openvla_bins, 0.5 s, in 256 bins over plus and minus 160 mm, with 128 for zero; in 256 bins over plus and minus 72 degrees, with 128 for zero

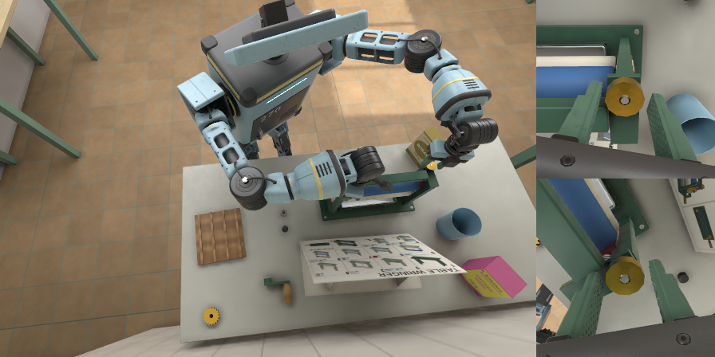R 257 39 868, 2 37 93, -20 91 -36, 44. L 559 -47 897, 3 37 93, 99 11 -7, 44. Base. Camera 1962, -2 -37 -93

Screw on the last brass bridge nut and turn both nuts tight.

128 128 128 129 143 164 77 128 128 128 130 162 213 61 128 128 128
